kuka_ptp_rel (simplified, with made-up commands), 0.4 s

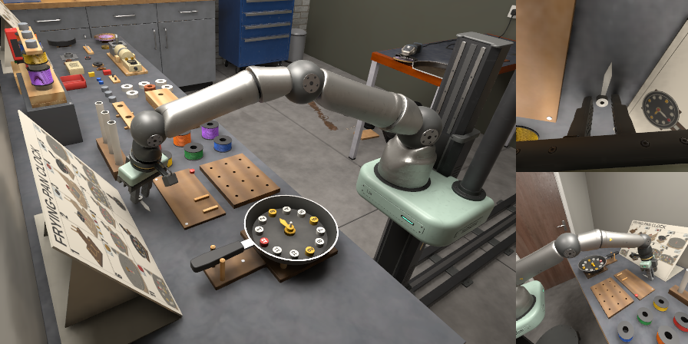R joints 23 64 21 45 -36 65 -115, 749 -254 17, 12 -29 -95, 92 39 0, 24. Torso joints 451. Camera 915 482 600, -48 -67 -57, -84 54 6

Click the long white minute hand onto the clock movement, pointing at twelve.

PTP_REL {A1 -0.09, A2 0.17, A3 -0.17, A4 -0.14, A5 0.03, A6 0.05, A7 0.50}
GRIP(20.7)
